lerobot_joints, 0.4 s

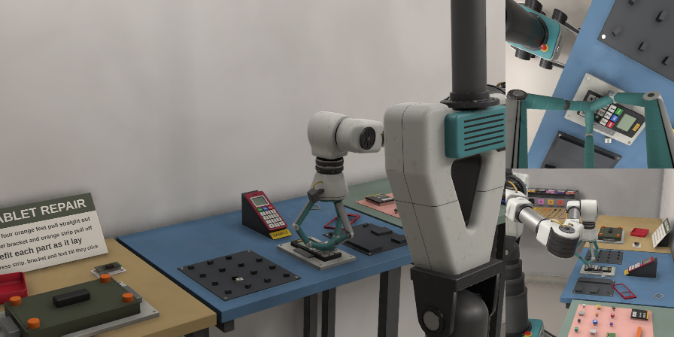R joints 75 43 -82 141 75 -98 102, 402 -87 3, 0 0 -100, 99 -13 0, 0, tips 0 -5 165, 4 2 165, -5 2 165. Torso joints 276. Base. Camera -650 942 608, 76 -59 -26, -62 -79 -1
{"j1.pos": 74.7, "j2.pos": 43.4, "j3.pos": -81.6, "j4.pos": 140.6, "j5.pos": 75.3, "j6.pos": -98.0, "j7.pos": 102.3, "grip.pos": 0, "thumb_x.pos": 0.0, "thumb_y.pos": -4.5, "thumb_z.pos": 164.5, "index_x.pos": 4.0, "index_y.pos": 2.2, "index_z.pos": 165.2, "middle_x.pos": -4.9, "middle_y.pos": 2.3, "middle_z.pos": 165.3, "t1.pos": 275.6, "forward.pos": 0.0, "left.pos": 0.0, "turn_left.pos": 0.0}

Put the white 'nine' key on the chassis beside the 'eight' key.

{"j1.pos": 77.4, "j2.pos": 26.5, "j3.pos": -83.0, "j4.pos": 130.6, "j5.pos": 76.4, "j6.pos": -99.8, "j7.pos": 110.5, "grip.pos": 11, "thumb_x.pos": 0.0, "thumb_y.pos": -16.5, "thumb_z.pos": 167.5, "index_x.pos": 14.0, "index_y.pos": 8.2, "index_z.pos": 167.2, "middle_x.pos": -13.8, "middle_y.pos": 8.3, "middle_z.pos": 167.3, "t1.pos": 275.4, "forward.pos": 0.1, "left.pos": 0.1, "turn_left.pos": 0.0}
